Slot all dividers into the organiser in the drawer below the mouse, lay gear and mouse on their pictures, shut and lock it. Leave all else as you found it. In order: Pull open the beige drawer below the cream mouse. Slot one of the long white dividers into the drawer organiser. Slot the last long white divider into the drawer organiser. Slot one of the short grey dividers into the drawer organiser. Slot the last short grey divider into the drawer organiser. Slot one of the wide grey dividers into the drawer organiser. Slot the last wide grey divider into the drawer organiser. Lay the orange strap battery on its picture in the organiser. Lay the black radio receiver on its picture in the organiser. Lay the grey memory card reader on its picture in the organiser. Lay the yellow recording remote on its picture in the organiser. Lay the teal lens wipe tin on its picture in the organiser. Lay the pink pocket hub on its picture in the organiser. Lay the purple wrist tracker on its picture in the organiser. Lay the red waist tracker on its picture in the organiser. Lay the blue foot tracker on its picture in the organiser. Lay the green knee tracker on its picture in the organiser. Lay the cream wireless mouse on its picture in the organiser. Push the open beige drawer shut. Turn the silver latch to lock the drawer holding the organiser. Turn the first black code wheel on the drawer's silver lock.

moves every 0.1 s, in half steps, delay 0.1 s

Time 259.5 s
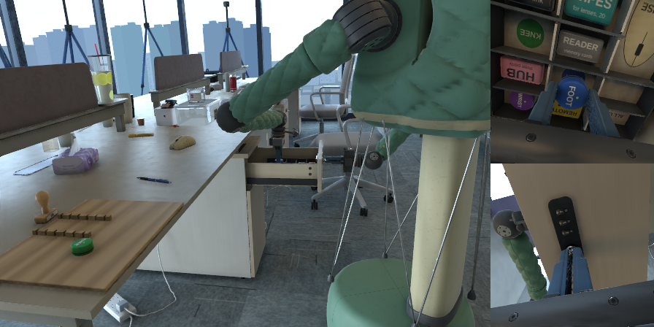C516 R590629684402500520500600500004e735551713 L536634703500600500480500402039e486553590

hold
L499496497
hold
L499500497
L501512498
L501526498
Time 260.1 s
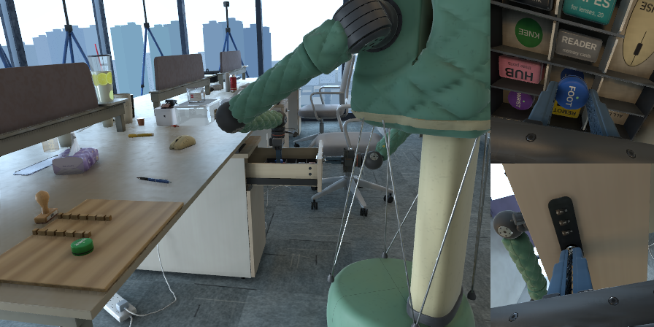C516 R590629684402500520500600500004e735551713 L536635703500600500480500402039e486554589

L501536498500502500500e514512509
L501538498
L501532498
L501522498
hold
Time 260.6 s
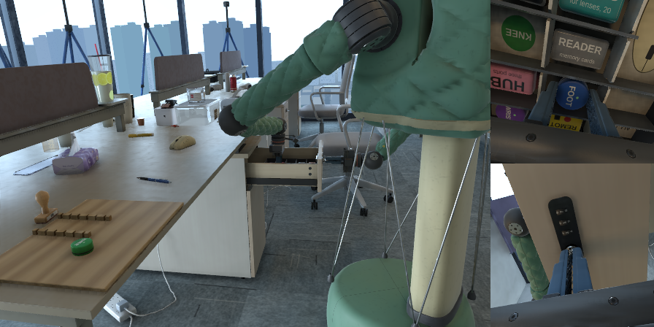C516 R590629684402500520500600500004e735551713 L536644703500600500479500402039e489557590

L501500498
L501498498
hold
L501498498500500500510
L501498498500500500508
hold
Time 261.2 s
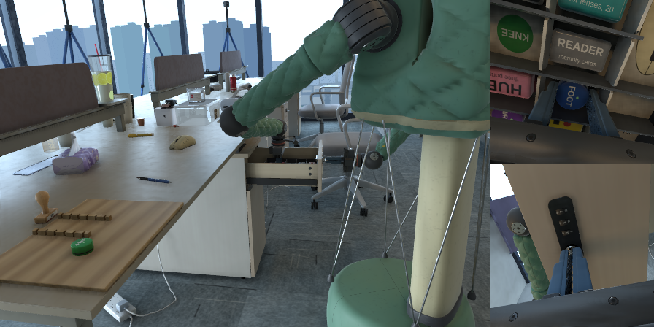C516 R590629684402500520500600500004e735551713 L536645703500600500479500402047e489557590

hold
L501494498
L501476498
L499450497
L496410492e475464500
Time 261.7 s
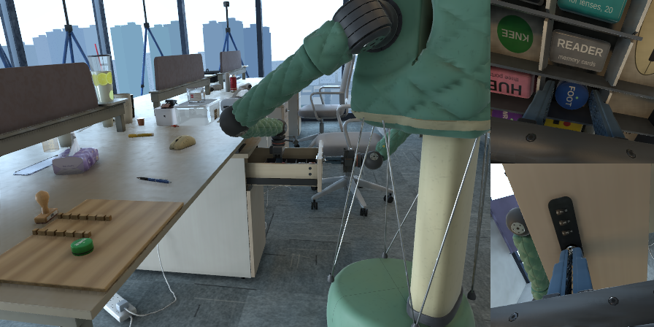C516 R590629684402500520500600500004e735551713 L536644703500600500479500402047e489557590

L494384479e461452489
L480384441e443452456
L468406401e432462418
L455424371e429468390
L455434365e437468380
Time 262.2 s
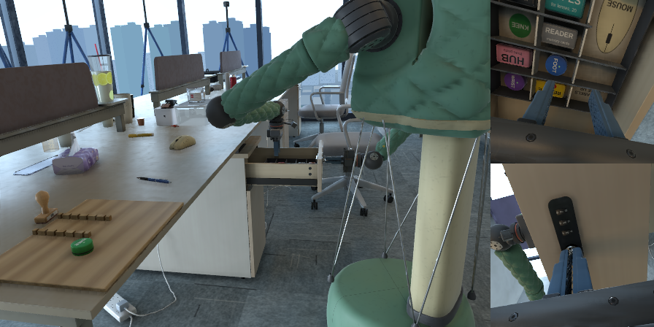C516 R590629684402500520500600500004e735551713 L531617689500600501479501402047e472545574

L452444360e443468373
L453448362e450466372
L449452356e456464361
L451454357e465460360
L449458356e471456353
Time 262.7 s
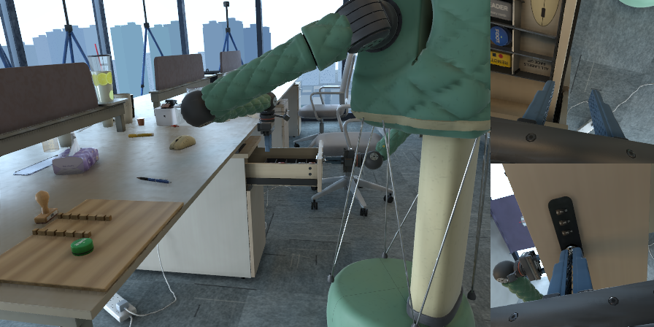C516 R590629684402500520500600500004e735551713 L519604654500600501479501402047e460535539

L448460354e479452348
L447462356e489448344
L445462355498498499500e500446342
L446466358e510440343
L445466355e521432338
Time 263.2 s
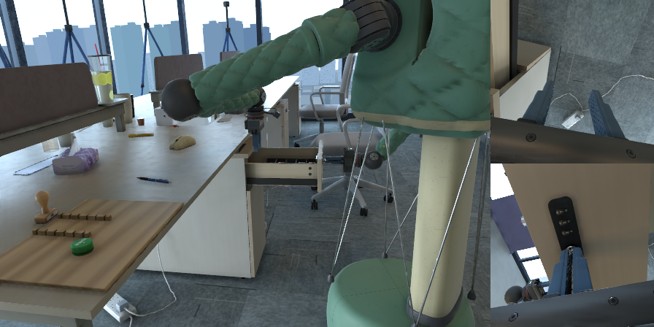C516 R590629684402500520500600500004e735551713 L505594618500600500480500402047e458521498

L445468357
L444470359
L443472356
L445472357
L443474356
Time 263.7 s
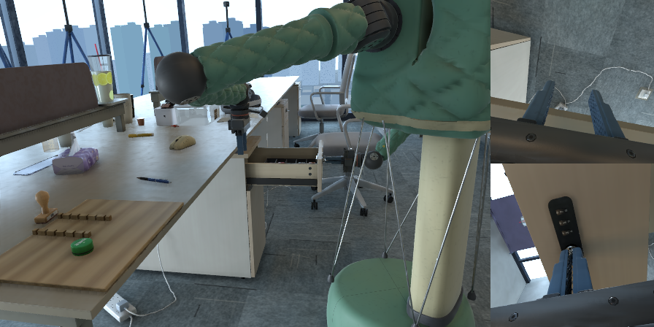C516 R590629684402500520500600500004e735551713 L492587585500600500480500402047e467507464

L445474361
L441476360
L441476360
L443480361
L442480358e600436415
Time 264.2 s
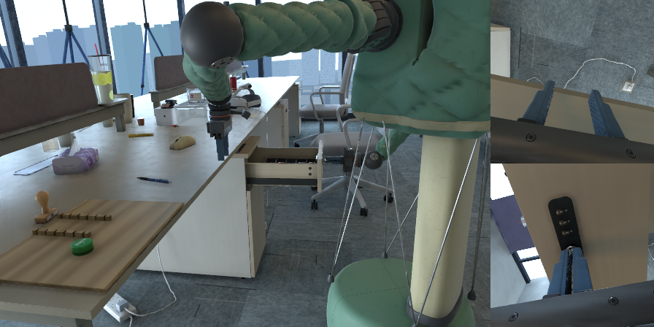C516 R590629684402500520500600500004e735551713 L477581549500600500480500402047e491486430

L438482359
L439482361
L439484361
L438486363e572462463
L436488363e566470467
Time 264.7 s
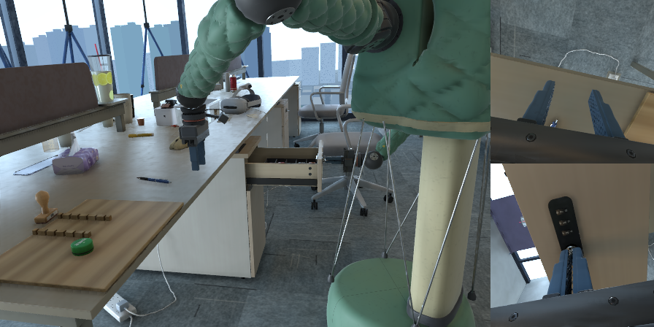C516 R590629684402500520500600500004e735551713 L459577509500600500480500402047e519468410

L435488360e557474475
L436490358e546478482
L436492363e537486485
L435494366e522492492
L433496366e512496496
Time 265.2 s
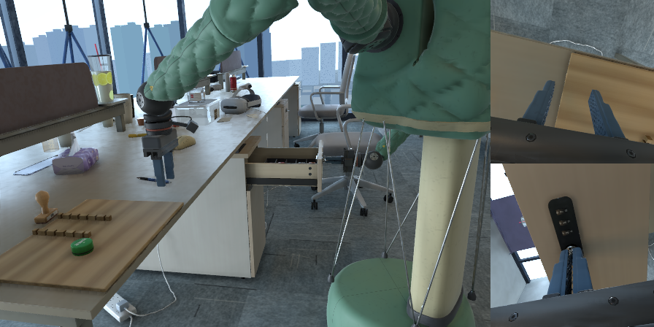C516 R590629684402500520500600500004e734551713 L442575474501600500480501402047e532462405

L433500366e503502499
L433500368e496508501
L431504367e486514504
L429506371e474520508
L438508390e469520511
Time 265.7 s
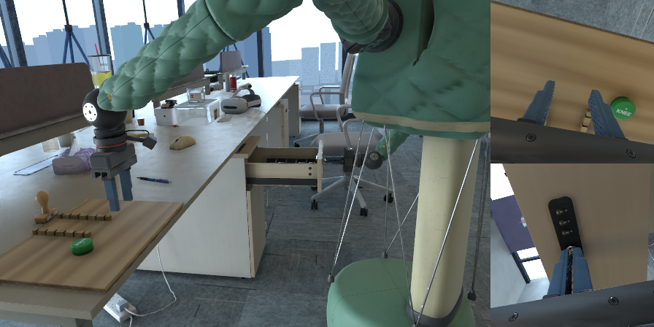C516 R590629684402500520500600500004e735551713 L424577439501600500480501402047e530465406

L449508413e469522511
L465506442
L478502465
L492498485
L499498496
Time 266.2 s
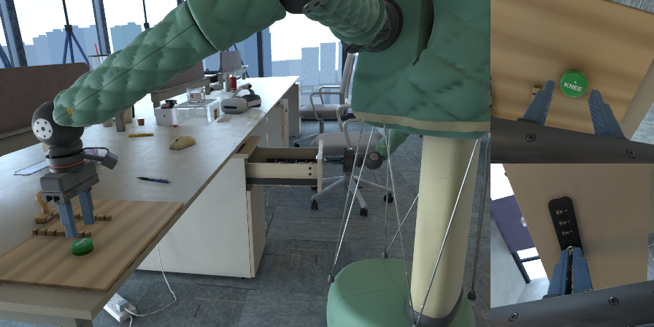C516 R590629684402500520500600500004e735551713 L413579421500600500480500402047e526468407

hold
L502498501500498500500
hold
L502496501
hold
hold
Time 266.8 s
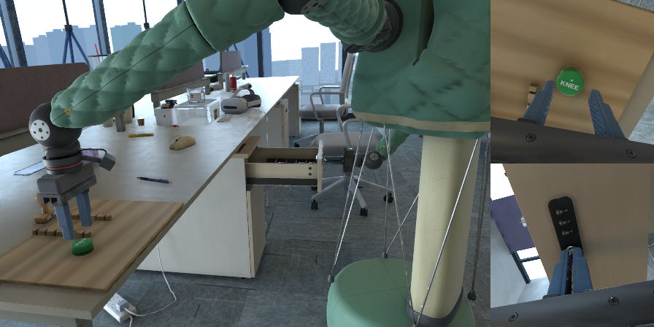C516 R590629684402500520500600500004e734551713 L413579421500600500481500402047e525468407

L503494503
L505494504
hold
hold
hold
L502518501500502500505
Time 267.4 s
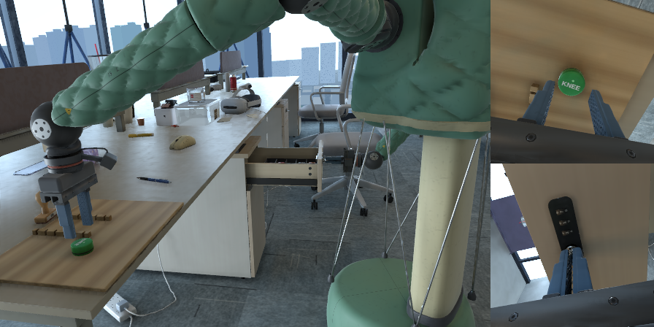C516 R590629684402500520500600500004e734551713 L414579421500600500481500402047e526468407

L499538502
L499544502
L502536501
L504518499499500502500
L504504501
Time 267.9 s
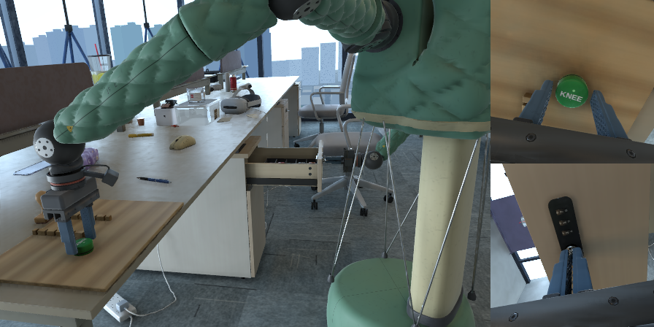C516 R590629684402500520500600500004e735551713 L413588422500600500480500402052e522470409

hold
hold
L502496501500500500460
L502496501500500500460
L502496501500500500460
L502496501500500500460
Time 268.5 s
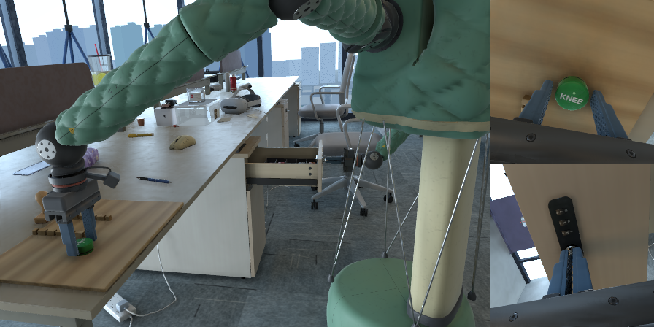C516 R590629684402500520500600500004e734551713 L413588422500600500480500402050e522470409

L502496501500500500490
L502496501500500500490
L502492501500500500490
L503474499
L507454504
L526434536e535486484
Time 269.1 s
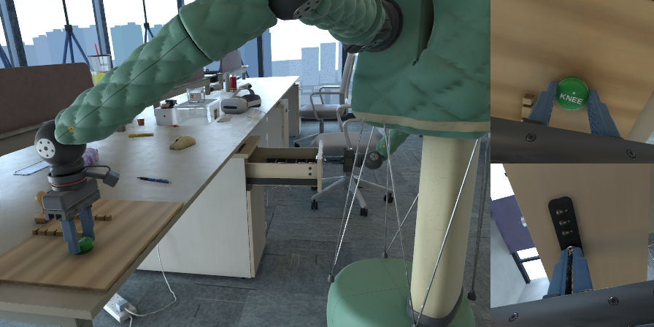C516 R590629684402500520500600500004e735551713 L413587422500600500480500402039e522469409

L549424573
L570440606
L582462627
L585482638503500499500e521484494
L585492644e512494496
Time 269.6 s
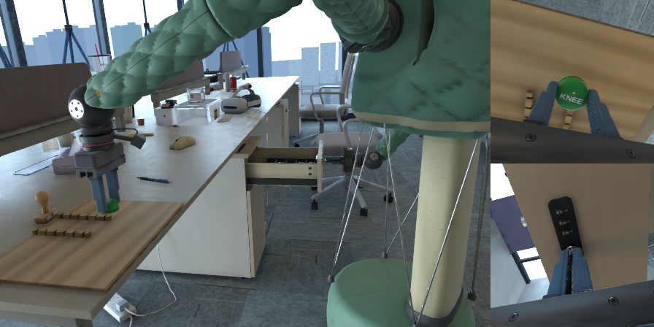C516 R590629684402500520500600500004e734551713 L428572445500600499480499402039e534462404

L583498642e500498500
L581500641e488496504
L584504646503500499500e476506509
L582504646e464514513
L578506644e452522518
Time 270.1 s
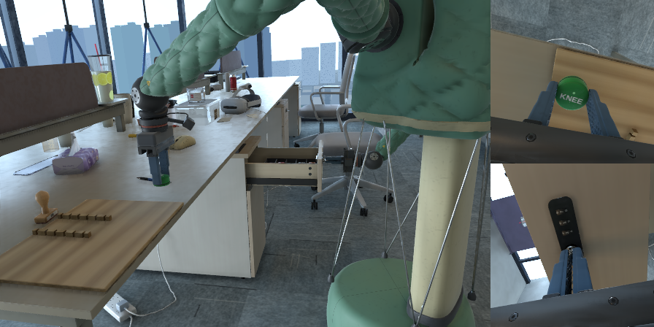C516 R590629684402500520500600500004e734551713 L449573482500600500480500402039e531462406

L578510644e439532524
L579512647
L576512646
L574514643503500499500
L574516645
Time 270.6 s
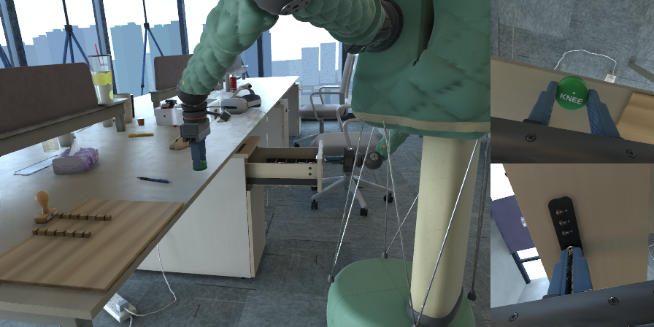C516 R590629684402500520500600500004e735551713 L468576519500600501480501402039e512472415

L572516644
L571516646502502501500
L573520647
L571520646e385592622
L568520643e391586630
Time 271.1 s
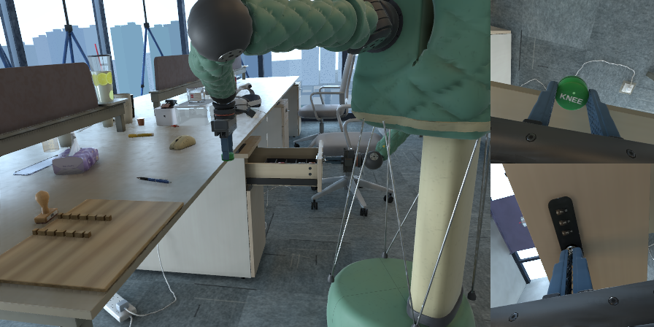C516 R590629684402500520500600500004e735551713 L486581556500600502479502402039e484492438

L566520642502500501500e400586648
L566522636e414586648
L564522637503500499500e428588657
L563524639e438584665
L563526639e451578671
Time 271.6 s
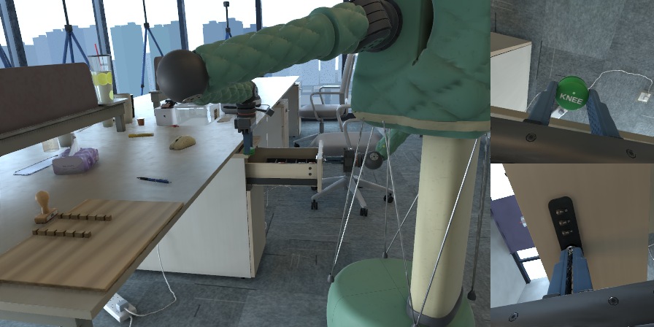C516 R590629684402500520500600500004e735551713 L503588593501600503480503402039e462514478

L561526639502500501500e467574675
L562526641e479570675
L562530643e492568675
L563532646e505564675
L561534645e517558670
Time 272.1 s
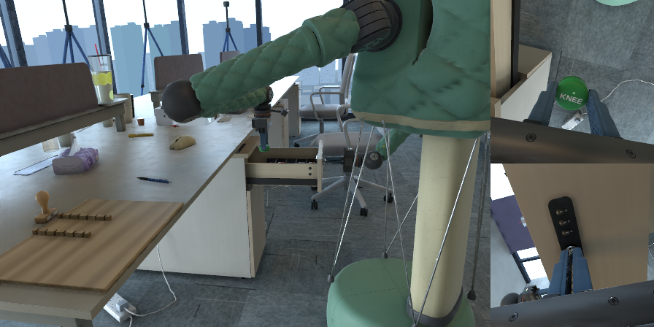C516 R590629684402500520500600500004e735551713 L517595626501600503480503402039e458529514

L560534642e526550661
L558534642504500499500e536546651
L559538646e547544651
L557540646e554538647
L555542645e564534644
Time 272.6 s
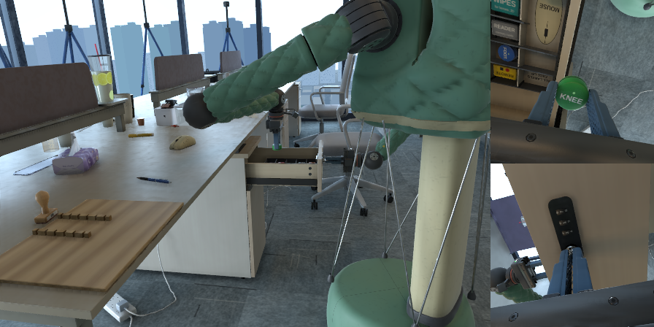C516 R590629684402500520500600500004e735551713 L534605667501600504480504402039e468543563

L551546644e571534635
L550548641e578530632
L549554637e581526622
L545558635504500501500e590524617
L538564614e586526596
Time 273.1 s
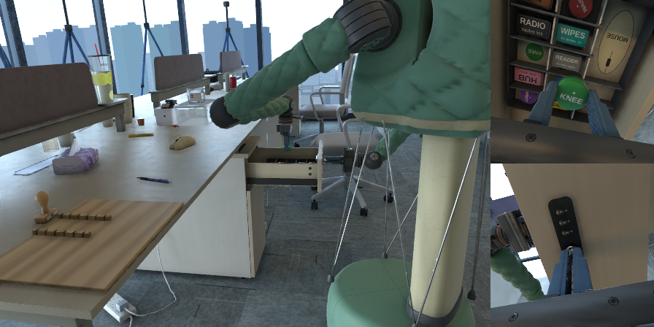C516 R590629684402500520500600500004e735551713 L548619705501600504480504402039e488550596

L524564580e571524566
L513560544e551524538
L501544517e528518516
L494524498
hold
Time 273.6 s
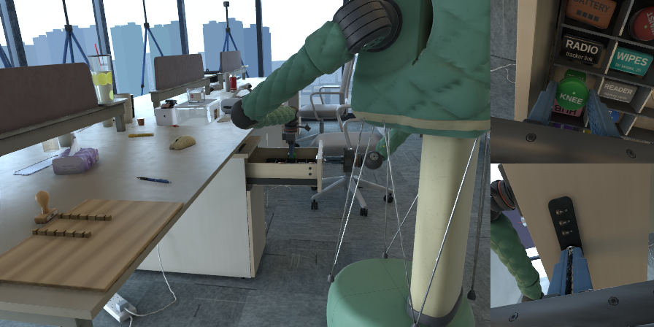C516 R590629684402500520500600500004e735551713 L553632720501600505480505402039e499554605

hold
hold
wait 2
L497498497
L497498495
hold
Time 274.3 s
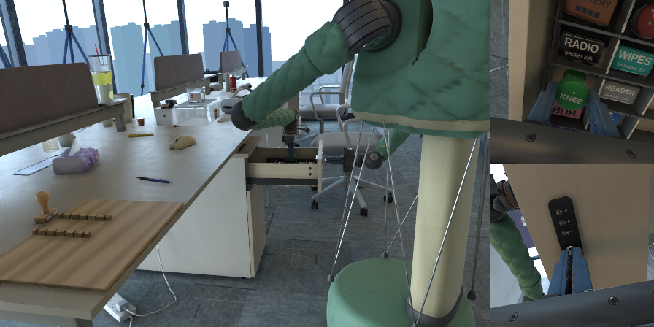C516 R590629684402500520500600500004e735551713 L553634719501600505480505402039e498555605

hold
hold
L501512498501500498500
L501528498
L501540496
L501536498
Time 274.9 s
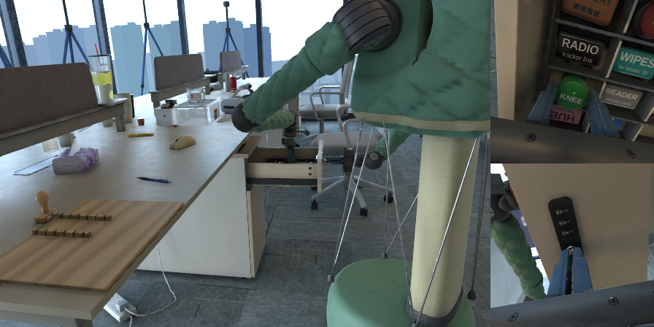C516 R590629684402500520500600500004e735551713 L553638719502600505480505402039e499557604

L501532498
L501522498
L499512497
Le506496508
hold
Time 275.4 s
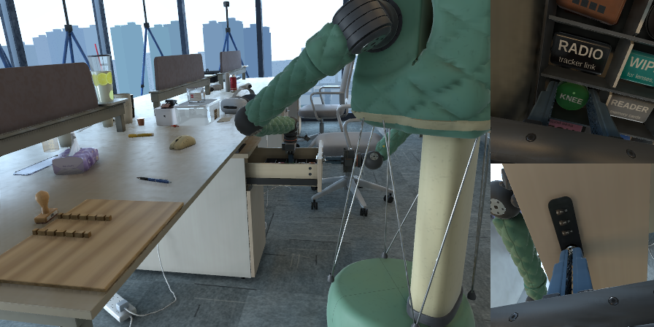C516 R590629684402500520500600500004e735551713 L553645719502600505480505402039e502560604

hold
hold
hold
L501500498500500500510
L501498498500500500507
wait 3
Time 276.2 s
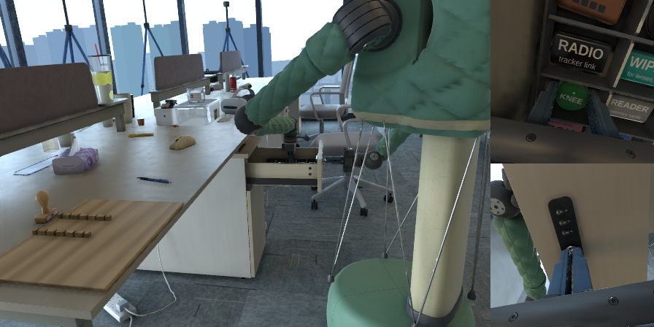C516 R590629684402500520500600500004e735551713 L553645719502600505480505402039e502559604

hold
L500486500
L500468500
L501434498
L499400496500498500500e475464506
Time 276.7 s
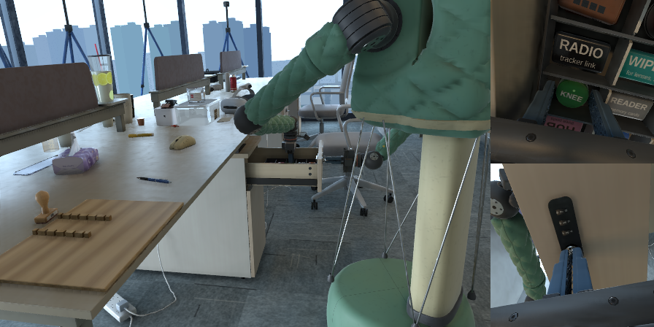C516 R590629684402500520500600500004e735551713 L553641719502600505480505402047e500558604

L487376489500490500500e462454500
L467372478500480500500e452454486
L445386463498474499500e447462470
L428394451498472499500e441464455
L418404443498472499500e441466444
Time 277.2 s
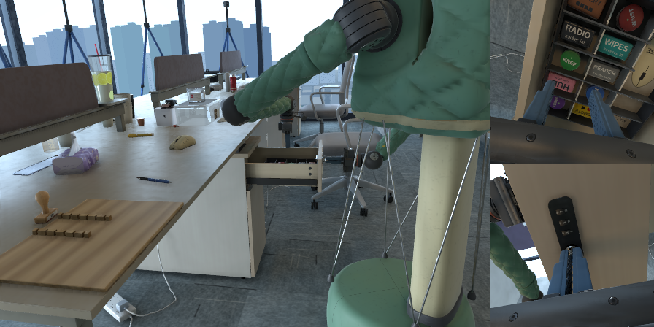C516 R590629684402500520500600500004e735551713 L545612714501600505494505400047e486546597

L409412438497470501500e441468436
L407420437497470501500e446470435
L405428437498470499500e449470432
L398432432498470499500e449470426
L398440432498472499500e455474426
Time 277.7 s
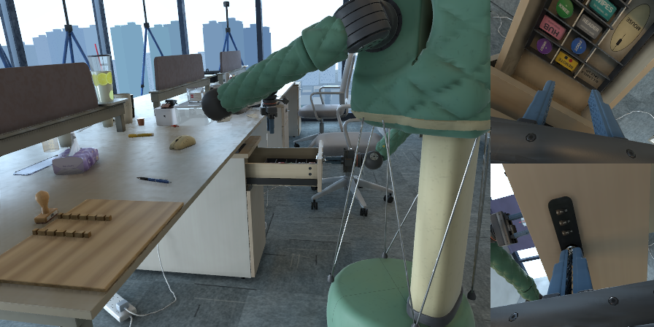C516 R590629684402500520500600500004e735551713 L521591698500600504520504402047e471538578

L394444431498472499500e458474423
L391446428498470499500e461472422
L391452428498470499500e465474421
L393460428498472499500e471476423
L391464430498472499500e477478425
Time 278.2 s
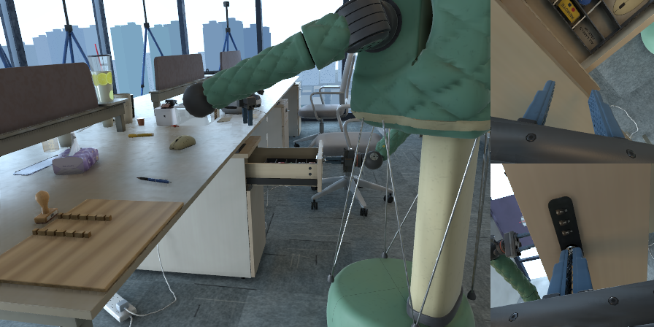C516 R590629684402500520500600500004e735551713 L494578681500600503545503411047e460531556

L386468426498470499500e479478423
L384474425498470499500e481478424
L385480428498472499500
L385486428498472499500
L385492428498470499500
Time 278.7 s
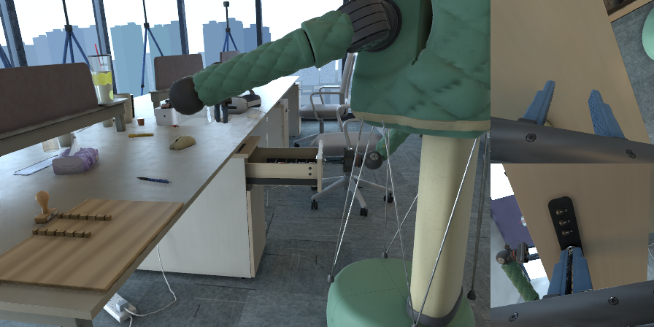C516 R590629684402500520500600500004e735551713 L464572663500600501566501425047e456525535

L384500430498470499500e494486441
L386508430500472500500e496486448
L391514434500474500500
L409518444500478500500
L430518458499482502500
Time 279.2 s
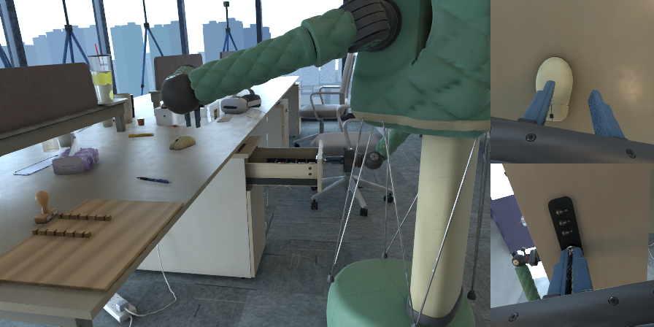C516 R590629684402500520500600500004e735551713 L436574646501600500583499444047e455523520

L455514472499488502500
L477506486500494500500
L491500495
L499498497
L503498499499500502500
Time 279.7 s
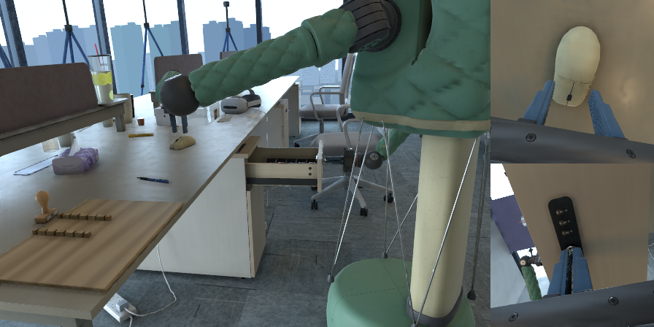C516 R590629684402500520500600500004e735551713 L427577641501600500587499450047e455523518

hold
hold
L501496498500500500533
hold
hold
hold
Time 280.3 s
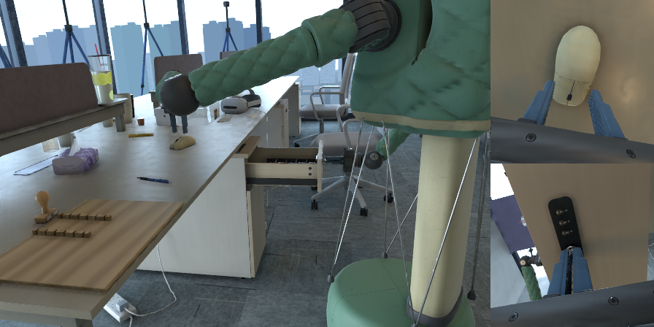C516 R590629684402500520500600500004e735551713 L427577641500600500587500450057e455523518

hold
hold
L504506501500498500500
L509520505500496500500
L511534506
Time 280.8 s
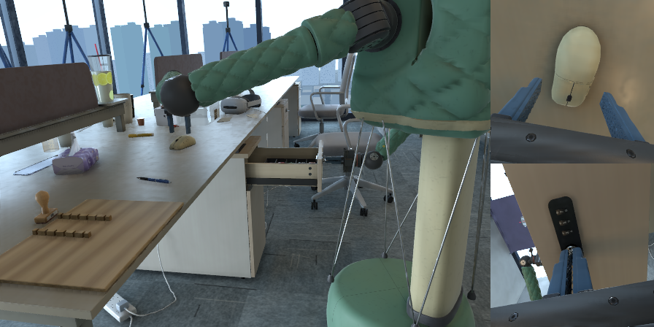C516 R590629684402500520500600500004e735551713 L427579641500600500587499451080e456524518

L506544502502498501500e504518512
L503546499e503514509
L499538497e503514509
L501522498
hold
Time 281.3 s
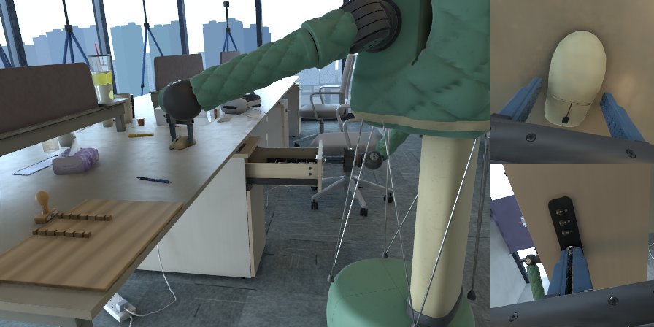C516 R590629684402500520500600500004e735551713 L428589642500600500588500452080e457527519

hold
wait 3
L502498501
hold
hold
hold
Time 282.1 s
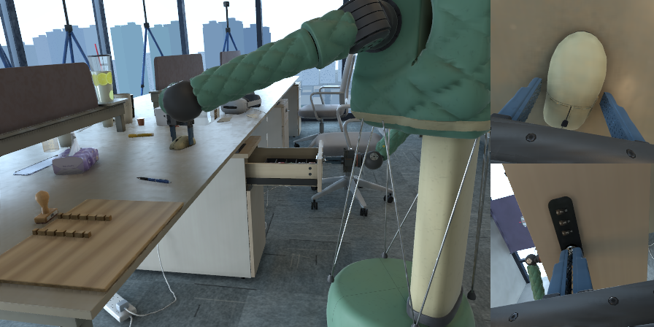C516 R590629684402500520500600500004e735551713 L428589642500600500588500452080e457528519

L501498498500500500460
L501498498500500500460
L501496498500500500460
L501496498500500500460
L501496498500500500490
L501498498500500500490
L501486498500500500490
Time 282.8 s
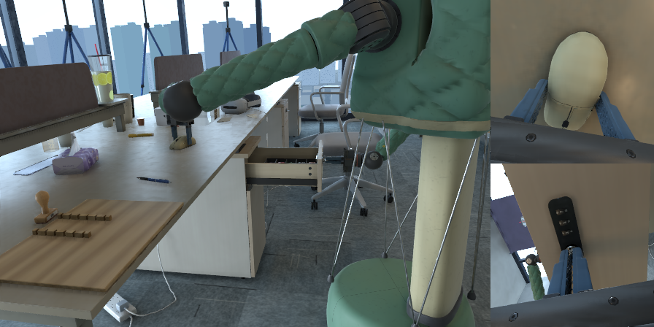C516 R590629684402500520500600500004e735551713 L428589642500600500588500452064e457528519

L503468499
L515444501500504500500
L537424502500512500500
L564424505500520500500
L590446509500526500500e496486507
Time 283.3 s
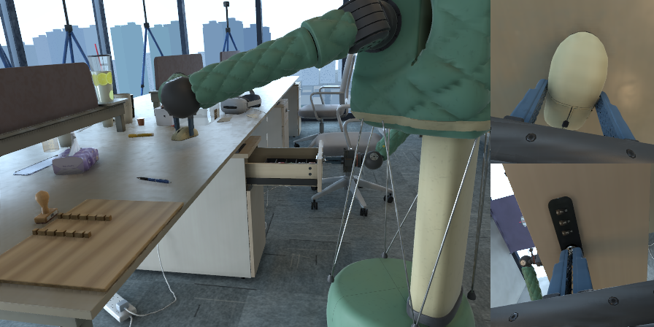C516 R590629684402500520500600500004e735551713 L435576643500600500584500445064e455524518

L605470514500526500500
L612482519500526500500
L612492519501526498500
L610500518501526498500
L611506520500526500500e503516535
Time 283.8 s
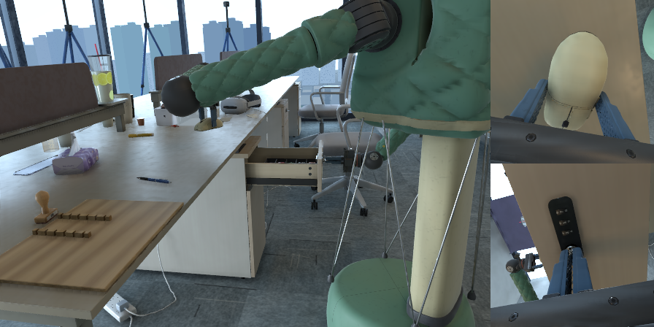C516 R590629684402500520500600500004e735551713 L460572647500600500570500429064e455524520

L611510522500526500500e504516546
L610514524500526500500e506520551
L607520525501526498500e510528552
L607524527501526498500e513530557
L607528527501526498500e515532562
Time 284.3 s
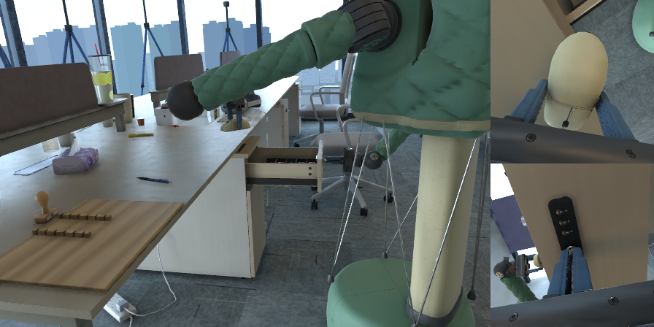C516 R590629684402500520500600500004e735551713 L491577654500600500550500413064e457531533

L602530528500526500500e515530562
L601534527500526500500
L598538529500526500500
L597542531500526500500
L599548531501526498500e530536569
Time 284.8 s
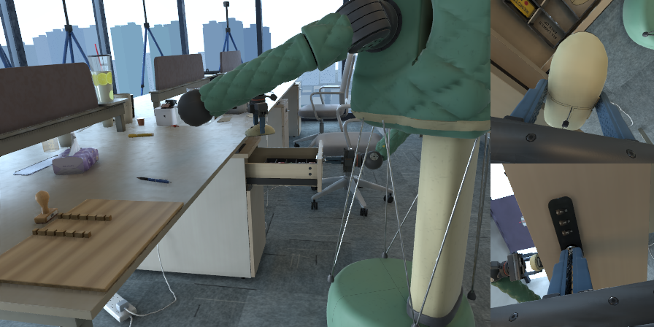C516 R590629684402500520500600500004e735551713 L517587662500600500528500404064e463539549

L595550532501526498500e532534570
L590554532503526499500e533534566
L588560532502526501500
L585564530502526501500
L581570529500526500500
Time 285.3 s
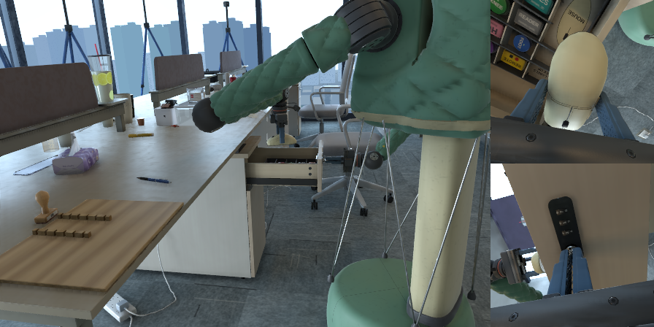C516 R590629684402500520500600500004e735551713 L540602671500600500505500400064e471548565

L571576528500526500500e541536554
L565584526501526498500e542534550
L550586521503526499500e538532538
L535586514502524501500e533532526
L517572506502516501500e525526513
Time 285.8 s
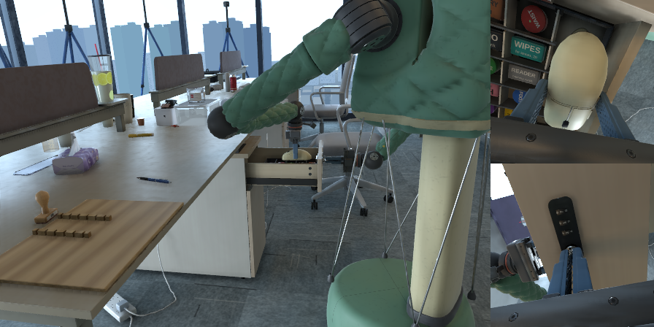C516 R590629684402500520500600500004e735551713 L555624677500600500482500402064e481557576

L506550500e517520506
L500524500
L501508498
hold
hold
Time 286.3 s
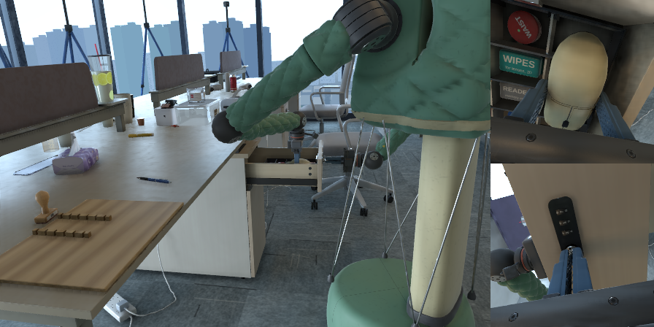C516 R590629684402500520500600500004e735551713 L556632677500600501480501402064e483560576

hold
L499512497
L497530497498500499500
L499542497
L498542499
L501534498
